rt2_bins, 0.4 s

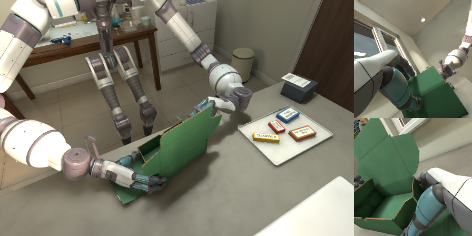R 707 -176 801, -1 89 -47, 100 4 6, 119, tips 20 -24 146, 31 137 148, 6 136 152. L 707 40 886, 9 -88 -47, -5 46 -88, 63, tips 20 -15 153, 29 -99 155, 6 -97 154. Base. Camera 1101 -300 1420, -61 39 -69, 58 82 -5

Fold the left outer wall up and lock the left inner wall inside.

0 128 128 128 128 128 128 0 128 128 128 128 128 128 128 128 128 128 128 119 136 127 128 149 129 124 128 128 133 128 128 133 128 128 128 128
